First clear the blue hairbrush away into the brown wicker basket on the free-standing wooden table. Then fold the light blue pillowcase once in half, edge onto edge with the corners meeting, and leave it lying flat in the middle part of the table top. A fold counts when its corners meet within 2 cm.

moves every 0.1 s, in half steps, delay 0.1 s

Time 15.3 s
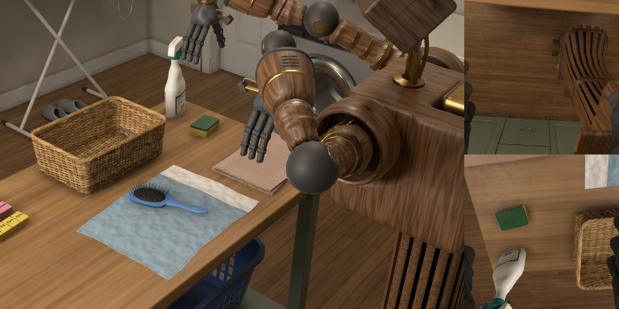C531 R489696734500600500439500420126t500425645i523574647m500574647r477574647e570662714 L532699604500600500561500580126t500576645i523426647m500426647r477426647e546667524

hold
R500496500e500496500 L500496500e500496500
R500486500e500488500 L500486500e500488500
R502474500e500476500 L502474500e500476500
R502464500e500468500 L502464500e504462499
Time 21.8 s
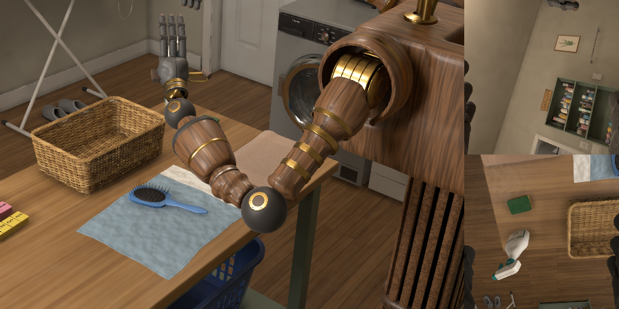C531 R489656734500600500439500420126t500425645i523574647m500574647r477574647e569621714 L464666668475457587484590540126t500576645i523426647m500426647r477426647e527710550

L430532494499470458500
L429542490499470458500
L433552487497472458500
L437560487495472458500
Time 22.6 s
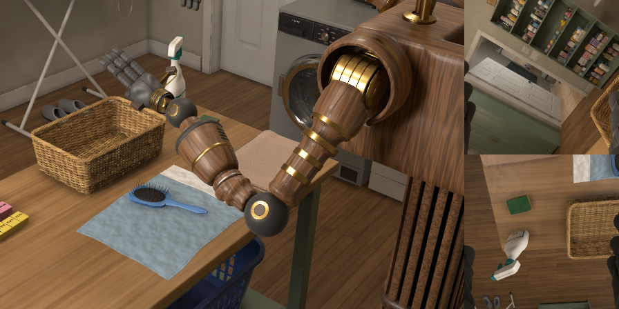C531 R489656733500600500440500420126t500425645i523574647m500574647r477574647e570621714 L435691663426496567529588537126t500576645i523426647m500426647r477426647e530721561

R502496502 L490584500488486457500
R499500506 L495584509488490457500
L504582511488492455500
L516576509488494455500
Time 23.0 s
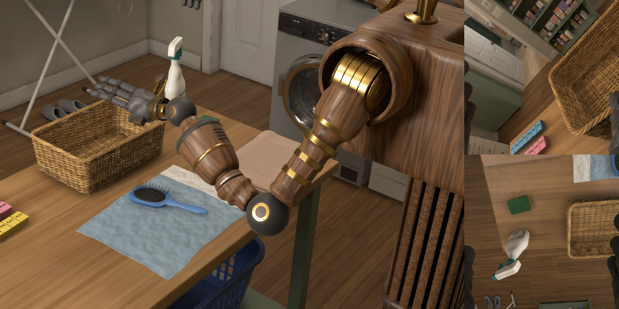C531 R489656734500600500439500421126t500425645i523574647m500574647r477574647e570621714 L433711664424527559554577534126t500576645i523426647m500426647r477426647e531726569

L525568504490496457500
R503498493 L529560501491494459500
L527552505493494461500
R498500502 L526544510495492460500
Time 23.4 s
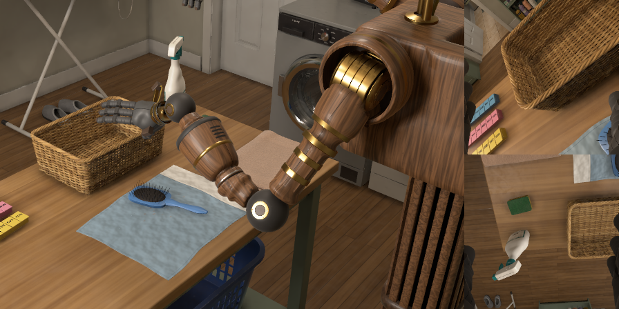C531 R490656733500600500439500420126t500425645i523574647m500574647r477574647e570621714 L439726665435554553574559531126t500576645i523426647m500426647r477426647e531730577

R498500502 L524536510497488460500
L524526508499482462500
L519516505500478464500
R502498498 L514506502500472467500
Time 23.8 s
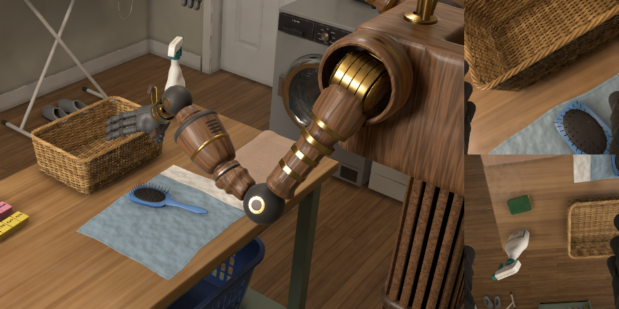C531 R489656734500600500440500420126t500425645i523574647m500574647r477574647e569622714 L444734667448572546585535540126t500576645i523426647m500426647r477426647e530731586

R502498498 L512500500501468469500
L508496499501468473500
L502492498502468477500
L502488498503468481500
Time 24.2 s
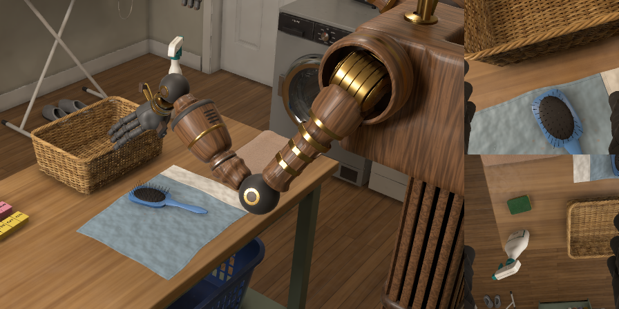C531 R489656734500600500439500420126t500425645i523574647m500574647r477574647e570621714 L447735666456582535578516560126t500576645i523426647m500426647r477426647e527731596

L501486496503470483500
L501486496504472485500
L499488496502472489500
L499488496500474490500
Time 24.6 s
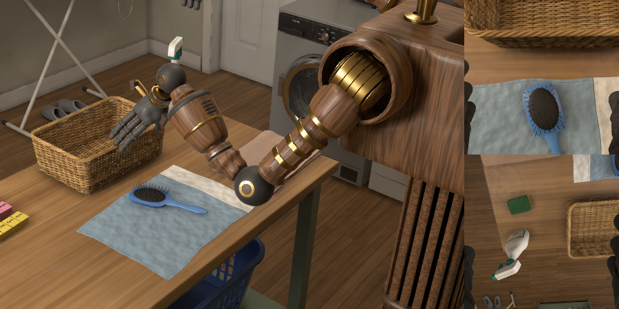C531 R489656734500600500439500420126t500425645i523574647m500574647r477574647e570621714 L447732666459587528564505577126t500576645i523426647m500426647r477426647e524729602

R500498500 L501488496503478491500
L502488498503480493500
L500490498501482494500
L500490498501484494500
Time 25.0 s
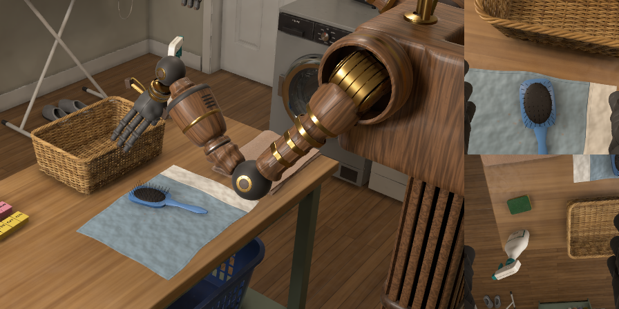C531 R489656734500600500439500420126t500425645i523574647m500574647r477574647e569622714 L446730665460589522550501587126t500576645i523426647m500426647r477426647e523728606

R502500500 L502492498501486496500
L506492497501488496500
L507490495502490498500
R503496495 L503492495500492498500
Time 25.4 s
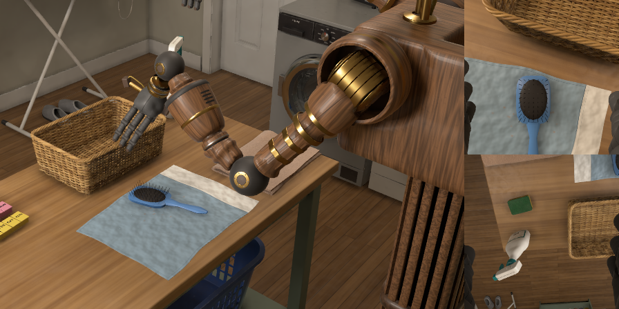C531 R490656734500600500439500421126t500425645i523574647m500574647r477574647e570620714 L447728665462590519541498591126t500576645i523426647m500426647r477426647e522727609

R500502498 L497498496500496498500
R496500501 L496500501
hold
R498500502 L498500502
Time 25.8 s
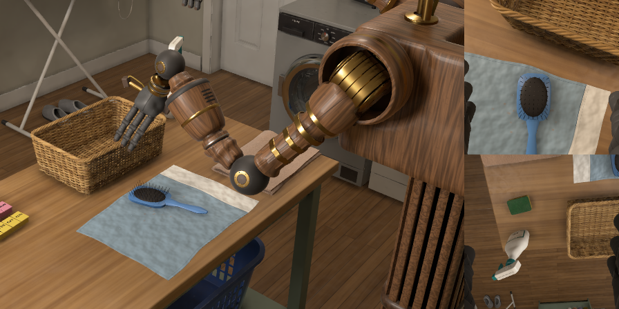C531 R489656733500600500440500420126t500425645i523574647m500574647r477574647e570622714 L447728664462591518539497592126t500576645i523426647m500426647r477426647e522726609

hold
hold
hold
R509496494 L507496495
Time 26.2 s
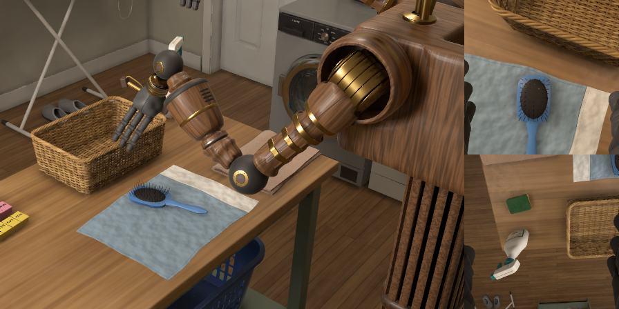C531 R488656734500600500440500420126t500425645i523574647m500574647r477574647e568624715 L446728664462591518538498592126t500576645i523426647m500426647r477426647e521726610

R508498499 L508496499500500500500
R503498506 L509496503
L505498505
R499500506 L501500504
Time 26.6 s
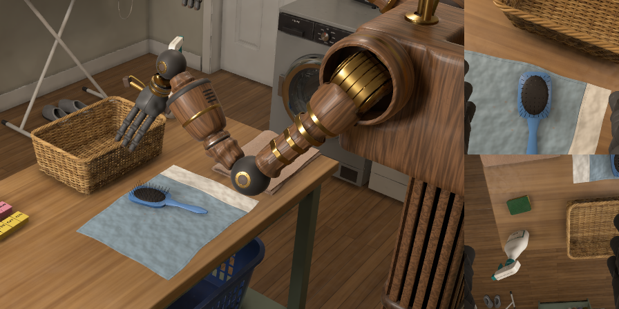C531 R489656733500600500440500420126t500425645i523574647m500574647r477574647e570620714 L448727663462591518538498592126t500576645i523426647m500426647r477426647e522727609

hold
R505494495 L506496497
R505496491 L505496491
L501510494500500498500t500491500i500509500m500509500r500509500
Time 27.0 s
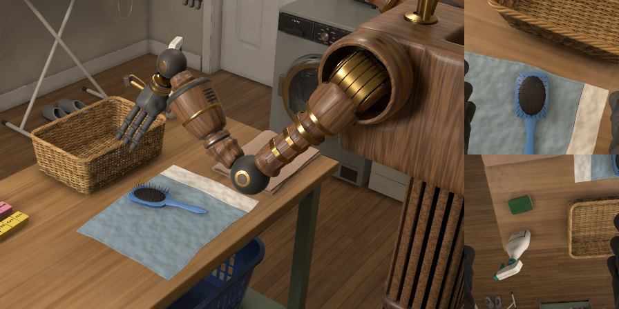C531 R490655734500600500439500421126t500425645i523574647m500574647r477574647e570621714 L448727665462591518538498592126t500576645i523426647m500426647r477426647e522727610

R494502499 L501530494497500492500t500492502i500502501m500502501r500502501
L507554493494500487500t500486504i500506502m500506502r500506502
L512574490491500483500t500498499i500503499m500503499r500503499
R504496497 L518584489491500481500i500503499m500503499r500503499
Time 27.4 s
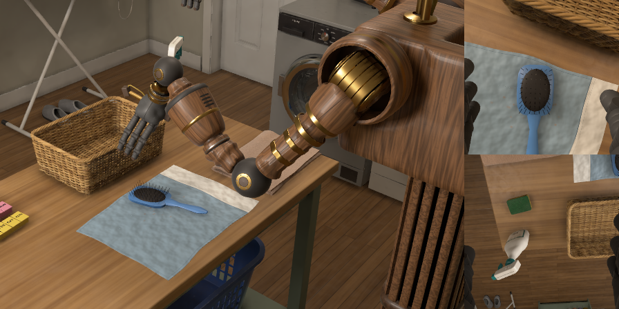C531 R489656734500600500440500420126t500425645i523574647m500574647r477574647e569623714 L449736663469594515538498592117t500566647i523431648m500431648r477431648e523728609

R504496497 L518582489490500479500t500502498i500501499m500501499r500501499
R504498499 L515572491493500483500t500500498i500503499m500503499r500503499
L509552494494500489500t500495502i500503501m500503501r500503501
L508530497497500492500t500481503i500510502m500510502r500510502
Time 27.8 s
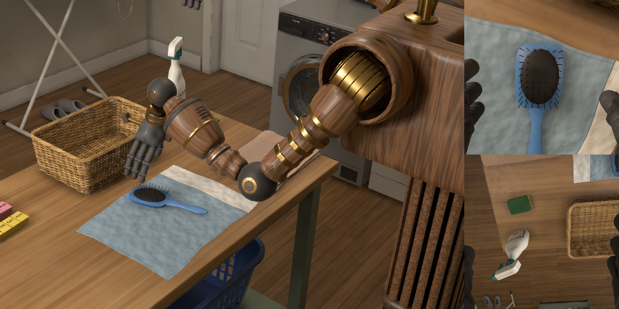C531 R489656734500600500439500420126t500425645i523574647m500574647r477574647e569621714 L453753660482598509538499593112t500566645i523436647m500436647r477436647e527730609

L504510499t500497500i500502500m500502500r500502500
R502498500 Lt500489501i500506501m500506501r500506501
Lt500504499i500498499m500498499r500498499
Lt500508498i500496499m500496499r500496499
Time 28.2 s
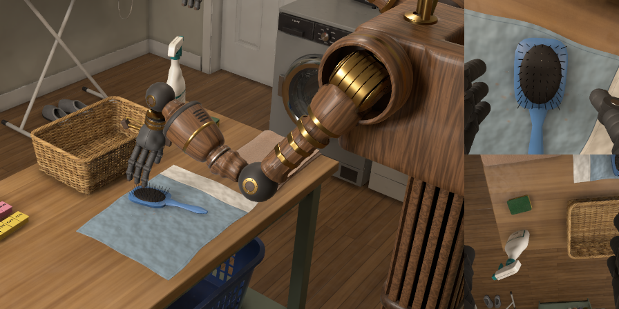C531 R489656734500600500439500420126t500425645i523574647m500574647r477574647e570621714 L453756660484598508538499593097t500556647i523441648m500441648r477441648e527731609

Lt500509498
hold
L498500502
L494500503
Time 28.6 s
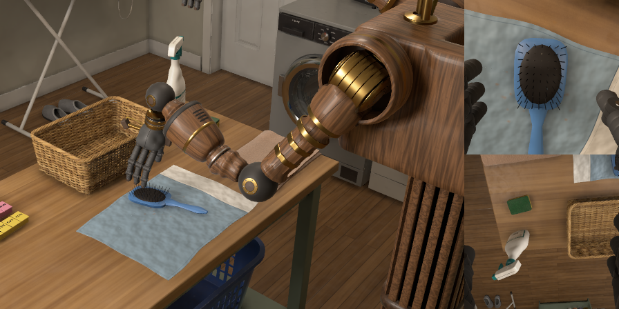C531 R489656734500600500439500420126t500425645i523574647m500574647r477574647e570621714 L453756660484598508538499593109t500564646i523437647m500437647r477437647e527731609

L494500503
hold
hold
L502502498498500498500t500499500
